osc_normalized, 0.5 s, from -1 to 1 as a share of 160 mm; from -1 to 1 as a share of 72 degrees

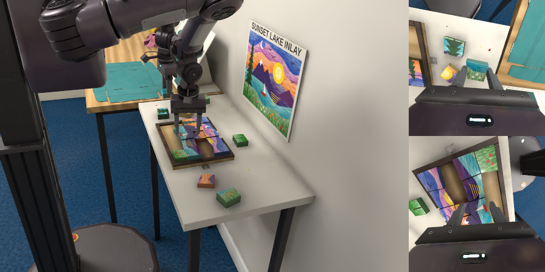R 376 -22 866, 0 0 -100, -97 23 0, 59. L 379 274 877, 0 0 -100, -6 100 0, 46. Base. Camera 91 -945 1445, 30 79 -53, 94 -33 4

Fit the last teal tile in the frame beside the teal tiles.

[-0.002, -0.417, -0.002, 0.001, -0.003, -0.442, -0.07, -0.089, -0.555, 0.007, 0.000, 0.000, -0.772, 0.35, 0.000, 0.000, 0.000]
